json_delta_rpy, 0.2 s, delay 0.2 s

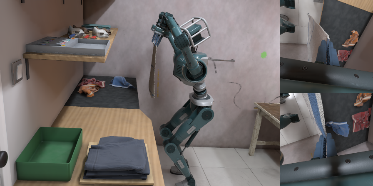R 334 -118 1258, 31 0 -95, 95 2 31, 4. L 332 122 1259, 31 0 -95, 95 2 31, 4. Base. Camera 549 2083 1516, -6 -95 -31, -100 4 6

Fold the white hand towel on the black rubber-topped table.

{"right": {"position": {"x": 1.4, "y": -0.2, "z": -3.1}, "grip": 0.00}, "left": {"position": {"x": 1.4, "y": -0.3, "z": -3.1}, "grip": 0.00}}
